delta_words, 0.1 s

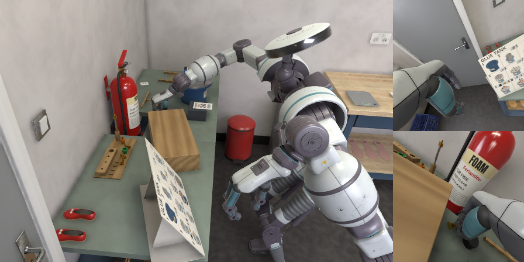R -202 976 1611, -12 99 -2, -99 -12 -8, 0, tips 21 49 153, 25 67 155, 9 56 78. L 147 623 568, 0 100 0, 95 0 32, 40, tips 21 -27 153, 30 -88 155, 6 -88 154. Base. Camera 1006, 2 56 83, 100 -3 0

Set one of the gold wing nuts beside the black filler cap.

R down 4 near 1t502511496i502488496m500500500 L right 0 open 1t500500500i500500500 B500500500
